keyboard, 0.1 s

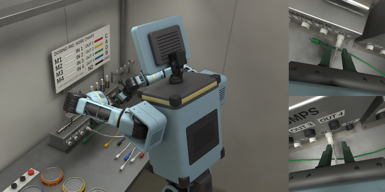R -118 1135 1783, -40 87 28, 55 -2 84, 27. L -255 1137 1526, -45 88 18, 37 0 93, 27. Base. Camera 1218, 2 51 86, 100 -4 0

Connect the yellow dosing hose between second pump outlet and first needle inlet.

R> d11 r3 w7 e4 L> d5 r3 s4 q4
